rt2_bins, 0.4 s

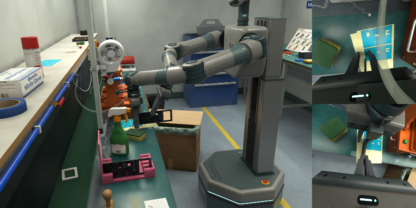R 637 224 75, 42 -14 -90, 3 -99 17, 5. L 732 229 13, -2 -1 -100, 8 -100 1, 34. Base. Camera 783 1659 632, -11 -94 -33, -99 13 -3

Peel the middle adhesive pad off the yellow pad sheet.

0 125 129 126 132 128 128 255 128 123 131 128 128 135 215 128 128 128
